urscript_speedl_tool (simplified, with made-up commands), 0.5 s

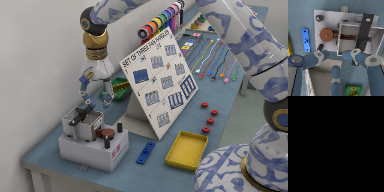R -130 526 905, 1 100 0, -68 1 73, 30, tips 0 -23 146, 20 11 146, -20 11 147. Base. Camera 714, 0 49 87, 100 0 0

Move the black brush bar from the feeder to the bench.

speedl(in_tool([0.067, 0.073, -0.001, 0.00, 0.00, 0.16]), a=5)
rq_move(202)
set_thumb([0.000, 0.000, 0.000])
set_index([0.000, 0.000, 0.000])
set_middle([0.000, 0.000, 0.000])
set_base([0.000, 0.000, 0.000])
